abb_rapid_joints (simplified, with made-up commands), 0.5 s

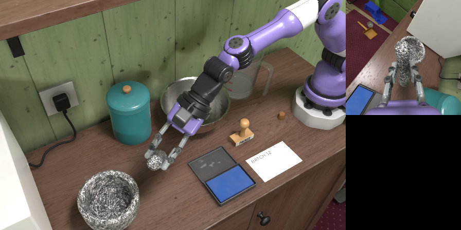R joints 1 34 76 -7 25 -34, 538 23 174, 70 10 -71, 48 -80 36, 26. Camera 719 393 737, -34 -59 -73, -86 51 -1
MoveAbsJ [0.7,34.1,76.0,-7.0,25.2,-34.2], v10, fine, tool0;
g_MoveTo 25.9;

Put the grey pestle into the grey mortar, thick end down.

MoveAbsJ [3.2,37.9,72.9,-10.2,9.8,-19.8], v150, fine, tool0;
g_MoveTo 0.4;
